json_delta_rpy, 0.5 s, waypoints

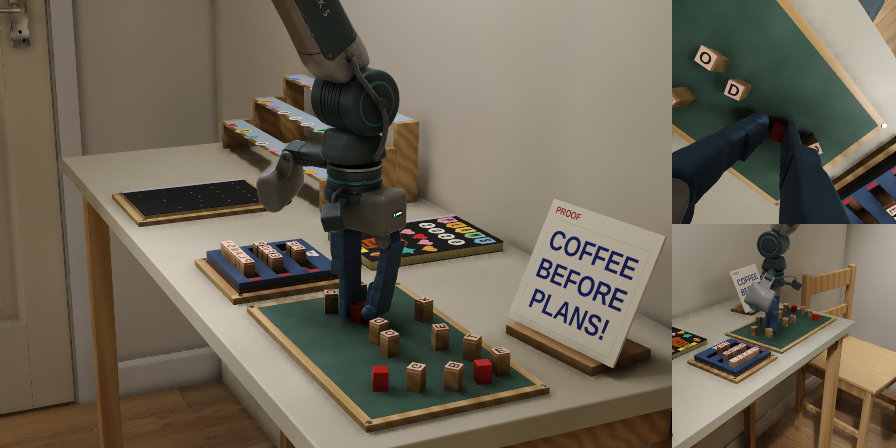R 626 -46 18, 0 0 -100, -16 99 0, 21. Camera -233 -922 502, 66 69 -30, 73 -69 0

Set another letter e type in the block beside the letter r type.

{"arm": {"position": {"x": 0.7, "y": 0.8, "z": 14.7}}}
